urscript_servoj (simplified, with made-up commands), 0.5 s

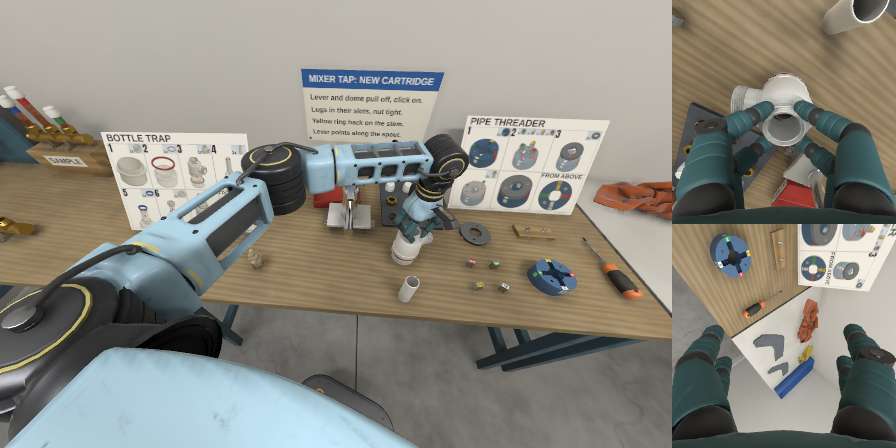R joints 50 66 -20 116 52 -97 21, 534 -399 1192, 67 -23 -70, 74 17 65, 112, tips 19 -66 131, 19 66 131, -19 66 131, -19 -66 131. L joints 84 8 -87 65 -97 89 -162, 533 2 973, 1 0 -100, -77 64 -1, 17, tips 20 17 129, 19 -17 129, -19 -16 129, -19 17 129. Torso joints 738. Base. Head 25 50. Camera 120 30 1434, 58 27 -77, 42 -91 0
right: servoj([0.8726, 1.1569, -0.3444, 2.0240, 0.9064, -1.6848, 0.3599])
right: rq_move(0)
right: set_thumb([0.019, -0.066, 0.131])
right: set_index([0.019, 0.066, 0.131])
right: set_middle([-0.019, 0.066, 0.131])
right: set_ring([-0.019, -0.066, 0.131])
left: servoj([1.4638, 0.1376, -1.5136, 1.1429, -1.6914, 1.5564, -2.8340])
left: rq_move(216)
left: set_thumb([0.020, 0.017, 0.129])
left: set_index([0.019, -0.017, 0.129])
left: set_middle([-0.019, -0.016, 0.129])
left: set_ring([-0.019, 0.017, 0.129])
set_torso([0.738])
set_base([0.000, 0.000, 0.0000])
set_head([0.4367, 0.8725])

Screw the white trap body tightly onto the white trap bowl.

right: servoj([0.8694, 1.1626, -0.3388, 2.0298, 0.9116, -1.6854, 0.3622])
left: servoj([1.4615, 0.1436, -1.5014, 1.1521, -1.6861, 1.5657, -2.5338])
left: rq_move(193)
left: set_thumb([0.020, 0.022, 0.129])
left: set_index([0.019, -0.022, 0.130])
left: set_middle([-0.019, -0.021, 0.130])
left: set_ring([-0.019, 0.022, 0.129])
set_base([0.000, 0.000, -0.0001])
set_head([0.4357, 0.8727])
